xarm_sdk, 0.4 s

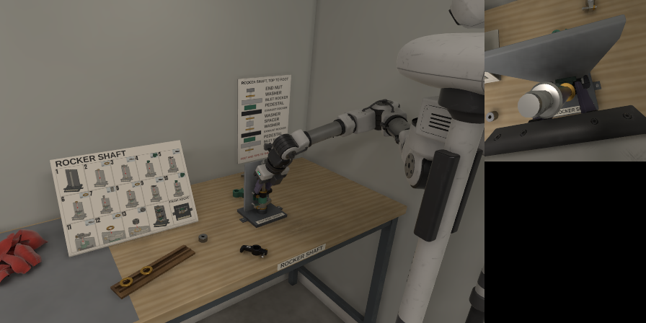R 726 179 110, 50 5 -87, 10 -99 0, 37. Base. Camera -204 735 654, 83 -42 -38, -45 -89 1
arm.set_servo_cartesian([726.1, 179.4, 110.1, -179.8, -30.0, 5.9])
arm.set_gripper_position(289)
base.move(0.0, 0.0, 0.0)

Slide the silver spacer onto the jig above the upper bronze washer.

arm.set_servo_cartesian([719.8, 179.0, 112.7, -179.7, -30.0, 5.8])
arm.set_gripper_position(342)
base.move(0.0, 0.2, 0.0)
